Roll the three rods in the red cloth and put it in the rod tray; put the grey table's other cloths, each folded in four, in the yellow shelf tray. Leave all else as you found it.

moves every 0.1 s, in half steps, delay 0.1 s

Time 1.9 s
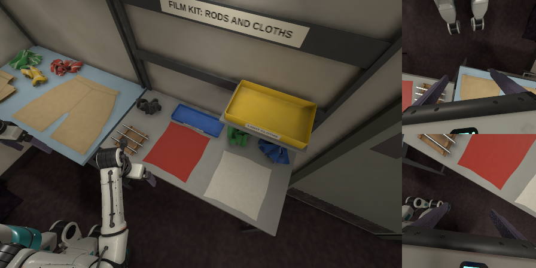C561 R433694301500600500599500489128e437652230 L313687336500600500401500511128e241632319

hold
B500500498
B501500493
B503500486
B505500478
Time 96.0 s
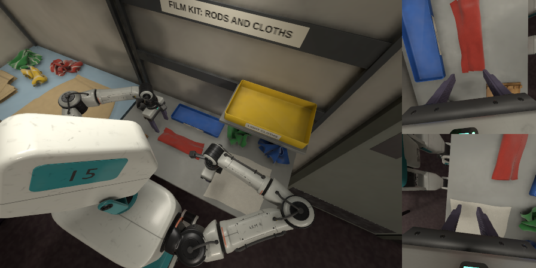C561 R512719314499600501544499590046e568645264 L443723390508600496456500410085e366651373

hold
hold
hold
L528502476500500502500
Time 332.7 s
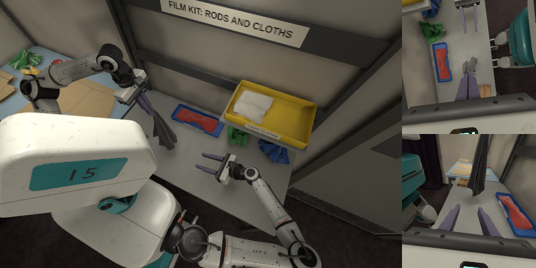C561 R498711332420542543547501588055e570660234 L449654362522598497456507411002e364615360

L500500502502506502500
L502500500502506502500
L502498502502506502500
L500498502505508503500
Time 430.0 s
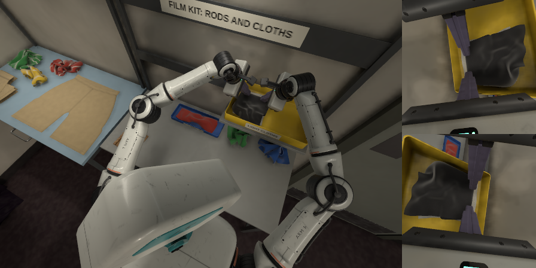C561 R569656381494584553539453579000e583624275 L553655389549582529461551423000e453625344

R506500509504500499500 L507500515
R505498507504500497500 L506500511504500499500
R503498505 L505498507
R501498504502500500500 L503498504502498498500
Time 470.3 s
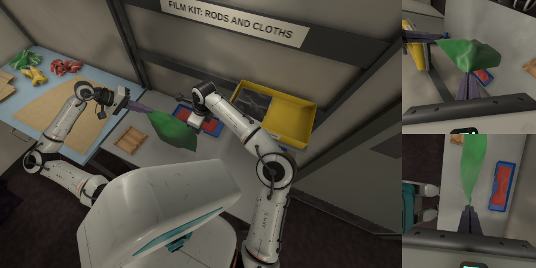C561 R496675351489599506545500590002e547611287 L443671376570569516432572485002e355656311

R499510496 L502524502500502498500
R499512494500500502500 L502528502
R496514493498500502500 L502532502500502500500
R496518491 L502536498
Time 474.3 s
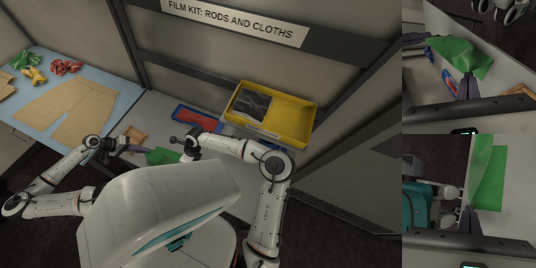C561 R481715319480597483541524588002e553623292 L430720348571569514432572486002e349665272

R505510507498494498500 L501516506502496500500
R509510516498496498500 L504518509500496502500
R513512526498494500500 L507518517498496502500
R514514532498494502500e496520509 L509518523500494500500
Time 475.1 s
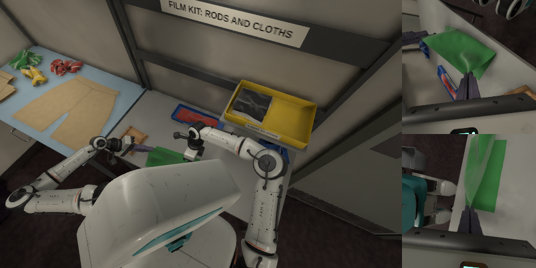C561 R485721328482596479534526590002e551631296 L433728354569570519433572482002e348666278

R511530524502496500500 L506520521
R509530523 L506520519
R508530521502498500500 L505518515
R507530517 L505516513
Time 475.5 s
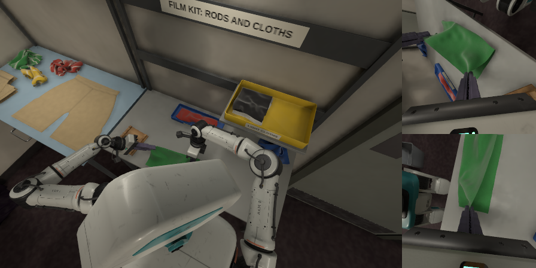C561 R488727333483596479531526591002e550637298 L434733359569570519433572481002e349665285

R506530511e493514505 L504516509
R506528509502500500500 L502514508
R503524505 L501512506
R501520504 L501510504
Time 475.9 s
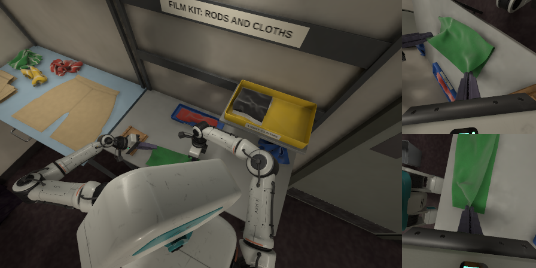C561 R489734336484597480531525592002e549641300 L435736361569570519433572482002e349665289

R501518504 L500510502
R500516502 L500508502
R500512502e505522503 L500506502
R500510502e507524503 L500504502
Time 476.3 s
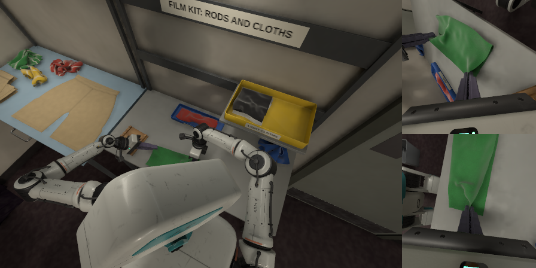C561 R490738337484597480531524592002e549644300 L435738362569570519433572482002e349665290

R502508500 L500504502
R500506500 L500504500
hold
hold
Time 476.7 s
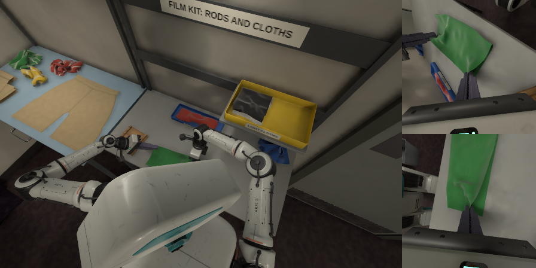C561 R490740337484597480531524592002e550647300 L435739362569570519433572482002e349665291

hold
R500500500500500500518 L500500500500500500514
hold
hold
hold
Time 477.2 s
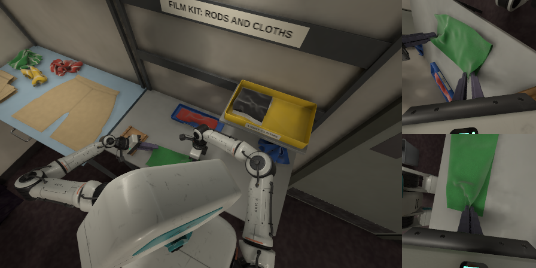C561 R490740337484597480531524592012e550647300 L435739362569570519433572482016e349665291

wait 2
L500498502
R500500502502500500500 L503496504
R503500505505500497500 L501496506
R506502511507500496500 L499498506
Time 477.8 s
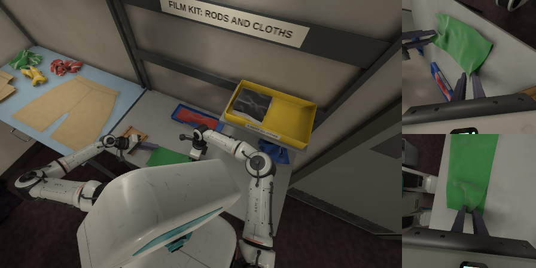C561 R490740337484597481531524592020e550647300 L435739362569570519433572482016e349665291

R507502515505500497500 L496498509
R508502519506500499500 L494500509
R508502519508500498500 L494500509
R510502520507500496500 L492500510
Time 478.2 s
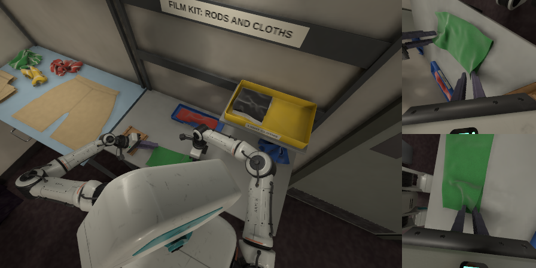C561 R491740340486598485532519593020e549646300 L435739364569570519433572482016e350665292

R510502520507500496500 L492500512
R508502519508500498500 L491500514
R508500519510500498500 L491498514
R508498519509500496500e496486499 L491496514
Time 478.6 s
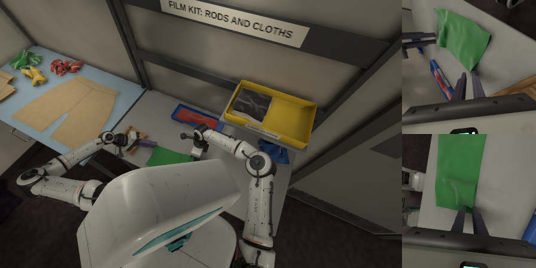C561 R493741344488599491532513594020e550646300 L433739367569570519433572482016e350665294

R507498517509500496500e494486499 L491496514e503506504
R505500515509500496500e498490498 L493496514
R507496513507500496500e501488496 L496490513500500502500
R506484511508500498500 L500482510499500504500
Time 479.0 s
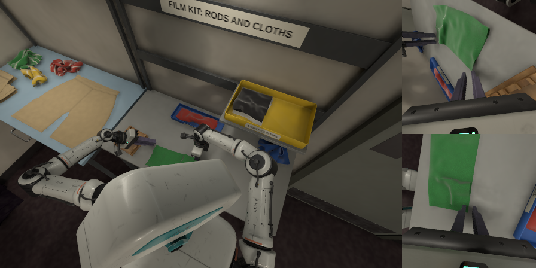C561 R495740348491600498532505595020e549643300 L431738370569570519433572481016e350666295

R506474509510500498503 L500474508497500507503
R507466507509500496500 L499466506498500509500
R510464500511500502505 L505466503496494509504
R514466489515500511500 L512468498492486510500
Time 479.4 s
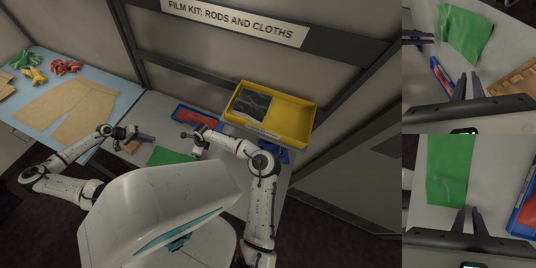C561 R496735350493600505532498595020e550638299 L431732372566573518430568481016e350664296

R521466473518502519507e572452461 L523470491490480512500
R529464462520502520500 L532472486488480513500
R534466455520500520503 L537476482488480511504
R536470454518500521500 L539482482490478510500
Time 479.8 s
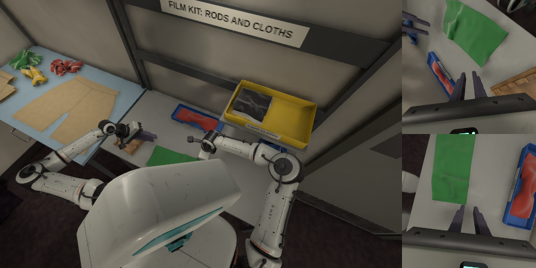C561 R501727345482597519534488593027e564628290 L435726370557580521427560467020e351662298

R534474455515504524500 L539486482490478510500
R533476459507508527500e580496431 L536488478488478511500
R533480463504510530505e582514429 L534490475488478511504
R536482466502512532500e583534424 L535492473490478510500
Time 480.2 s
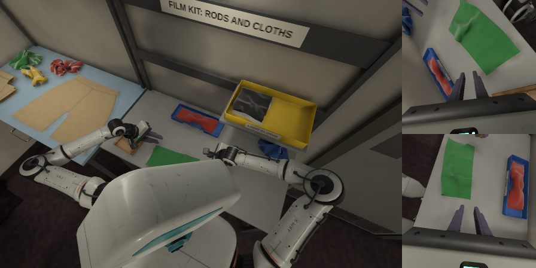C561 R508721335466589531539484590030e582623275 L443722366546586522429551451024e353659305

R536484466502512532500e581544416 L535494471490476510500
R538484466502512530500e572550412 L533494469488476511500
R534486467502512530505e567562407 L533496469488478511503
R531488471504512532500e555570407 L533498469488478511500
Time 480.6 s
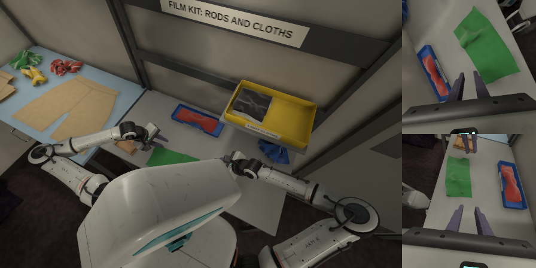C561 R516717328449578537551493586035e600631257 L451721359535591522436541435028e358657316

R529490474506508529500e541568410 L531498469490478510500
R527488474508504521500e530560415 L529500472491482508500
R524488477509502516500e520552425 L529500472491484508500
R522490477509502516500 L529502472491484508500
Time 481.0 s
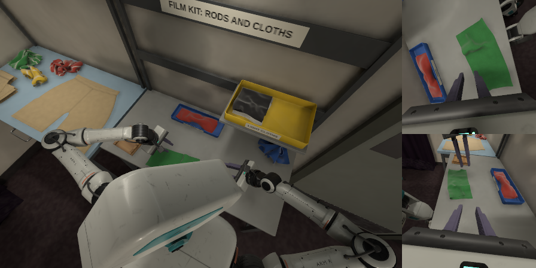C561 R523715322437564544557500582040e610646237 L458720353525595520444531423031e367653329

R522492479511502516500 L529504474491484508500
R521492482511502516500 L529504474491484508500e554480544
R519492482511502516500 L527504474491484508500e555478540
R519494484511502516500 L526504475491484508500
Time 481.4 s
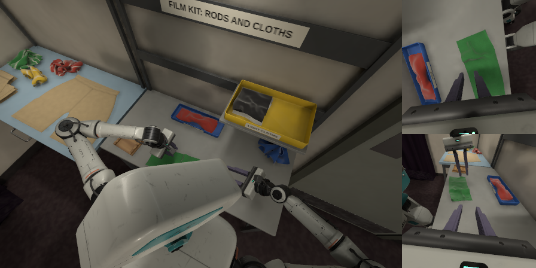C561 R528712317430552550558500581040e611656222 L464721347516597516453522415031e378649340

R514496489509502513500 L520504480493488505500
R507498495 L510502490
hold
hold
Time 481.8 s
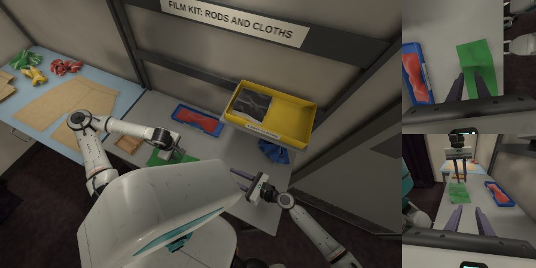C561 R531712314427543554560501580040e610660213 L468722343511599513459517410031e387647345

hold
L503500495
L504500491498498502500
L505502487498496502500
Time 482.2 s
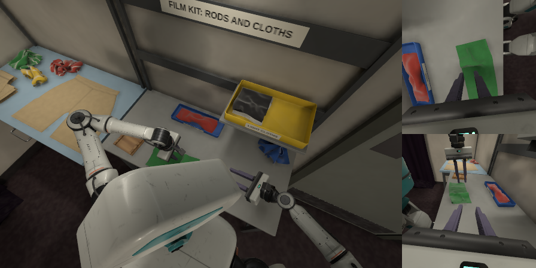C561 R531711314427543554559500580040e610660213 L468722342511599513459517410031e387647345

L509502484
L512502479498494502500
L515504475498492502500
L518508468496492503500
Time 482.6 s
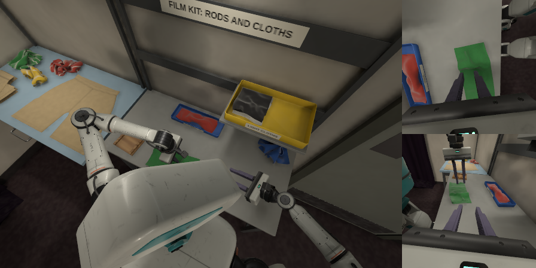C561 R531711314427543554559500580040e610660213 L470722339509599512462515409031e392646348

L521510463496490503503
L523514461496488503500
L525518460495488505500
L525522462495488505500
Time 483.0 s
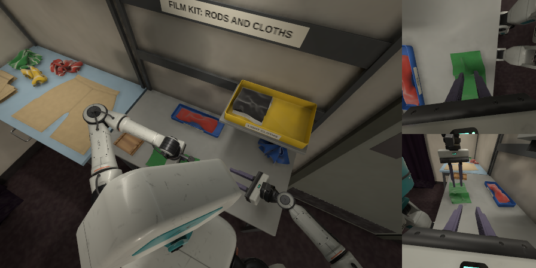C561 R531711314427543554559500580040e610660213 L475724331506599511469512406031e402646352

L523526463496488503500e560504513
L524532465496492501500
L525536471496498501500
L518540478
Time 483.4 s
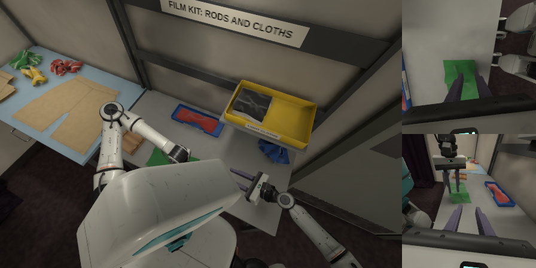C561 R531711314427543554559500580040e610660213 L480730323502600508477508403034e415647355

L509538486
L505534493
L502528498
L500522500
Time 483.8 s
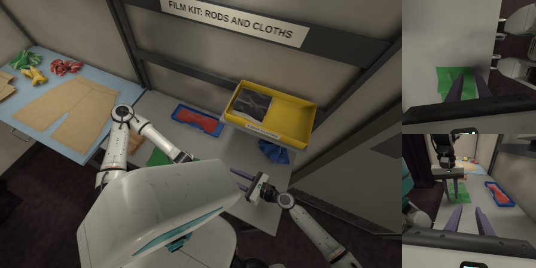C561 R531711314427543554559500580040e610660213 L483738319501600507477507403034e422652356

L500520500
L500514500
L500510500
hold
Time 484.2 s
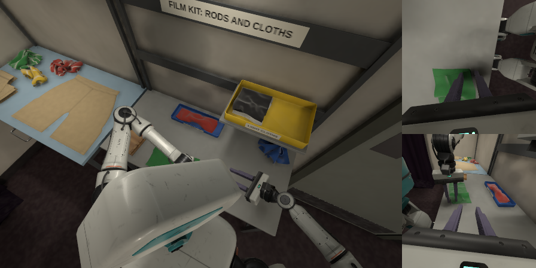C561 R531711314427543554559500580040e610660213 L483743319502600507476507403034e422655356

L500502500
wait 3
L500502500
L500504500
hold
